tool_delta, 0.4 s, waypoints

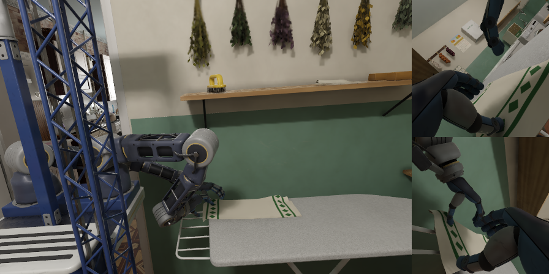R -54 540 890, 45 77 46, 54 -64 54, 58, tips 13 4 104, 18 75 105, 3 75 105, -10 75 102. L 13 557 974, 56 76 -32, -66 65 38, 56, tips 13 -6 104, 18 -74 105, 4 -75 105, -10 -75 102. Camera 1470, -2 24 97, 100 7 0

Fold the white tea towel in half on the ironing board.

R499500500500500500501t500500500i500500500m500499500r500500500 L500497489499500501510t496510499i500500500m500500500r500500500
